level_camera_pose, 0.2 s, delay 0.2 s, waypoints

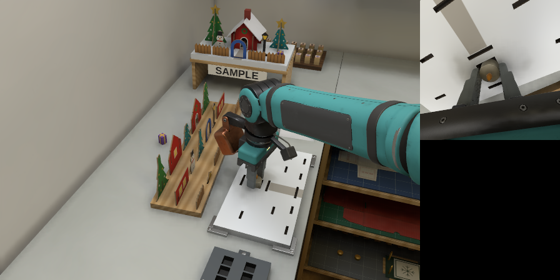R 102 645 699, -2 100 2, -57 1 -82, 30. Camera 1497, -1 60 80, 100 1 0
R526661425498600502443501418030

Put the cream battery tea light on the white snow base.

R526661425498600502443501418027
